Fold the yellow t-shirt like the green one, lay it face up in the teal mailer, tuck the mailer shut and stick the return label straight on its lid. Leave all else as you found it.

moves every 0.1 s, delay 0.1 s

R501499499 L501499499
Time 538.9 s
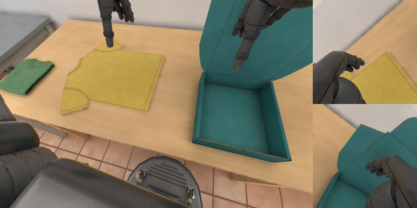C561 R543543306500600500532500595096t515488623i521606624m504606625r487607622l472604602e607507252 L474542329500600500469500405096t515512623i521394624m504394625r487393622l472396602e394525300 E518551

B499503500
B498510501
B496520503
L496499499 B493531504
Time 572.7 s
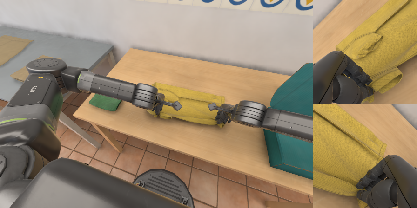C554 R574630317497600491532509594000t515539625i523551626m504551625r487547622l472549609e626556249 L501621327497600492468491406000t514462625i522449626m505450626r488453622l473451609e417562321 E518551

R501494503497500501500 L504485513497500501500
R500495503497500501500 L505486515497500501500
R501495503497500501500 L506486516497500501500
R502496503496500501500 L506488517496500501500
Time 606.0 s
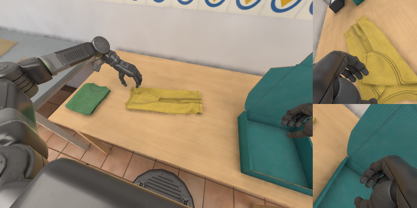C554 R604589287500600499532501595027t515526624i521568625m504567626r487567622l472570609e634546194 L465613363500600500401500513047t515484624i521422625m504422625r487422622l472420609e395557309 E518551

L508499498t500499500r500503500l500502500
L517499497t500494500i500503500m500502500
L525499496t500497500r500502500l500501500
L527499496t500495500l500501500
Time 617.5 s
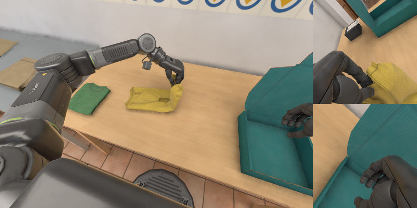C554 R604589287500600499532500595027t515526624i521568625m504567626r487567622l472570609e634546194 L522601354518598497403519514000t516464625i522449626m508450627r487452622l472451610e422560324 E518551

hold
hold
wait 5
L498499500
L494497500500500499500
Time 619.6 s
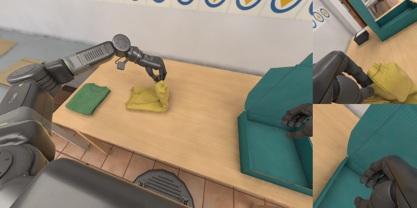C553 R604589287500600499532501595027t515526624i521568625m504567626r487567622l472570609e634546194 L501600356534594495407535512000t516464625i522449626m508450627r487452622l472451610e405565315 E518551

L477509503500500495500
L478509503500500495500
L478510502499500495500
L479511501499500494500
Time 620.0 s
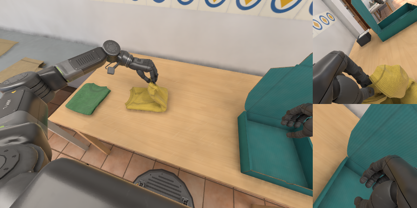C553 R604589287500600499532500595027t515526624i521568625m504567626r487567622l472570609e634546194 L493604357541591494410542512000t516464625i522449626m508450627r487452622l472451610e399568310 E518551

L479512502499500495500
L480513502499500495500e492505492
L480514502499500495500e493505493
L481515502499500495500e495507493
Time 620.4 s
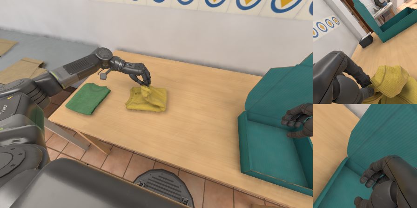C554 R604589287500600499532500595027t515526624i521568625m504567626r487567622l472570609e634546194 L484609358548587493413549511000t516464625i522449626m508450627r487452622l472451610e396570306 E518551

L483514502500500495500
L485515501500500495500
L486515501499500495500
L488516501499500496500e502515495
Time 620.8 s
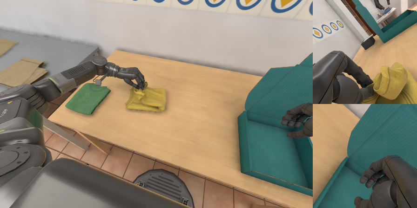C554 R604589287500600499532500595027t515526624i521568625m504567626r487567622l472570609e634546195 L478615359554584493417555511000t516464625i522449626m508450627r487452622l472451610e395574304 E518551

L489515502500500496500e504519495
L491516501500501496500e506519495
L491514501499500496500e506517496
L493514500499500496500e506516496
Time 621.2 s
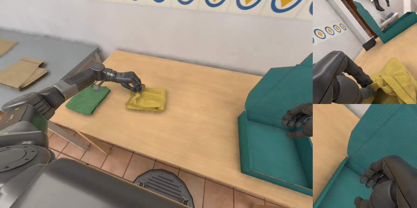C554 R604589287500600499532500595027t515526624i521568625m504567626r487567622l472570609e634546194 L474622360560580492421560511000t516464625i522449626m508450627r487452622l472451610e397582302 E518551

L493513500499500496500e506514497
L495512501500500497500e507512498
L495510501500500498500e506510498
L498506500e504506499
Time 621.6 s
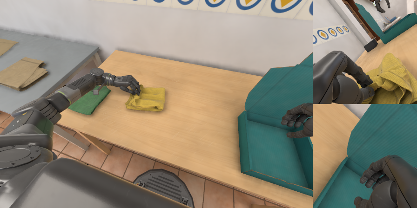C553 R604589287500600499532500595027t515526624i521568625m504567626r487567622l472570609e634546194 L472627360563577491424564510000t516464625i522449626m508450627r487452622l472451610e399587300 E518551

L499502500500500499500e501502500
hold
hold
hold
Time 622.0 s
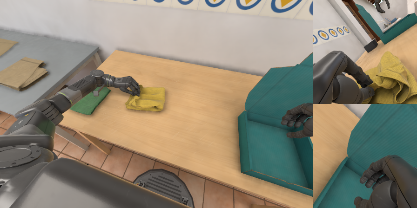C554 R604589287500600499532500595027t515526624i521568625m504567626r487567622l472570609e634546194 L471628360564577491424564510000t516464625i522449626m508450627r487452622l472451610e400588300 E518551

hold
hold
L500499501
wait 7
L500500499500500503500t502468485i497518492m497510494r500499500l500499500
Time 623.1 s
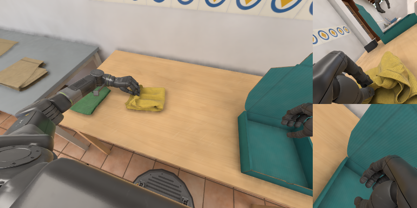C554 R604589287500600499532500595027t515526624i521568625m504567626r487567622l472570609e634546194 L472627360564577491424564510000t516464625i522449626m508450627r487452622l472451610e400588301 E518551

L500501499501500506500t501483493i499503499m497502497r500493500l499495500
L499500499501500507500t499503498i499489500m497488499r499483500l499485501
L498500498501500507500t498512499i498488499m498481500r500481500l500482500
L498500498501500509500t499515500i499484498m498484499l501488500
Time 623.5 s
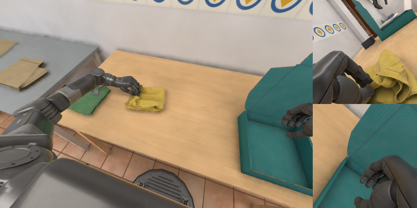C554 R604589287500600499532500595027t515526624i521568625m504567626r487567622l472570609e634546194 L471628360558581492419558511005t516463624i521443626m506443626r487441622l471441610e398585301 E518551

L498500499501500511500i500489499r501493500l501494499
L498500500502500512500t500503500i500495500l501495499
L498500499502500512500m500500501
L497500499502500512500
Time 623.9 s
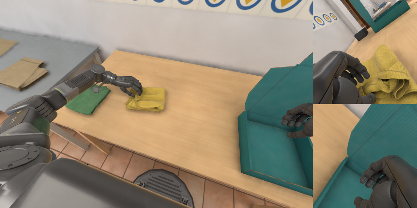C554 R604589287500600499532500595027t515526624i521568625m504567626r487567622l472570609e634546194 L470629360544590494411545512030t515476624i521431625m504430625r488430622l472430609e396581301 E518551

L495500499501500512500m500501500
L495500500501500512500
L495499500502500511500
L493499500502500509500
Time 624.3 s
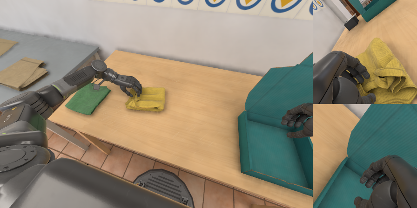C554 R604589287500600499532500595027t515526624i521568625m504567626r487567622l472570609e634546194 L467629360528596496405528513029t515475624i521431625m504431625r488430622l473428609e395578302 E518551

L490499500501500507500
L488500500500500506500
L486500500500500505500
L485499500501500505500
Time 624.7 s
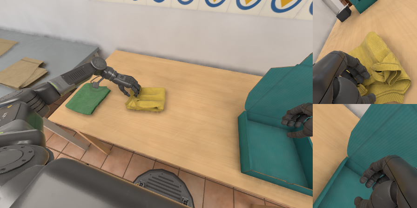C554 R604589287500600499532500595027t515526624i521568625m504567626r487567622l472570609e634546195 L463630360518598497403518513029t515475624i521431625m504431625r488430622l473428609e393575302 E518551

L484499500501500505500
L486499500501500505500e495491499
L488499501501500505500
L489496501501500505500
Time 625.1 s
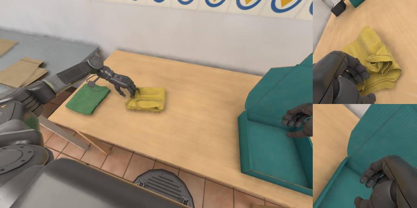C554 R604589287500600499532500595027t515526624i521568625m504567626r487567622l472570609e634546195 L456630360511599499401511513029t515475624i521431625m504431625r488430622l473428609e391572301 E518551

L491492501500500505500
L493487501500500505500
L494484500500500505500
L496482500501500504500
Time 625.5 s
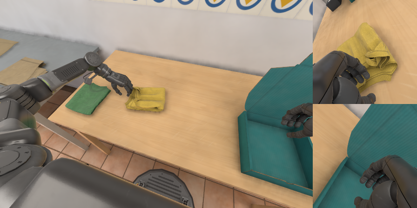C554 R604589287500600499532500595027t515526624i521568625m504567626r487567622l472570609e634546194 L453626360504600499401504513029t515475624i521431625m504431625r488430622l473428609e390570301 E518551

L499482500501500503500
L502482500
L504482500
L507481501
